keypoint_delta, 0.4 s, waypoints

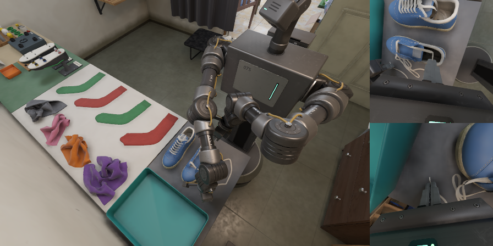R 56 901 191, 1 100 -2, -15 2 99, 1. L 108 780 426, -36 93 -5, 57 26 78, 0. Base. Camera 920, -4 83 56, 100 4 0

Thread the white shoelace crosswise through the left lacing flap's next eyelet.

R490443510518498504522498496 L500500501503501503498499496 B500500500
